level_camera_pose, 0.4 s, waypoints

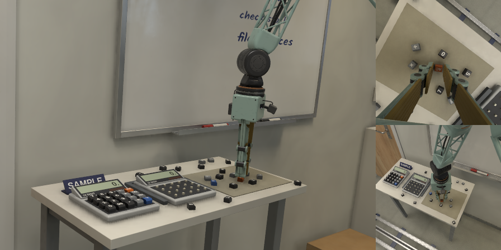R 207 401 1452, 0 100 0, -34 0 -94, 27. Base. Camera 1248, 1 19 98, 100 -8 0
R552600613500600500466500406027 B500500500

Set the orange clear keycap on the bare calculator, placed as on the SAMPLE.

R551604613499600500465500406028
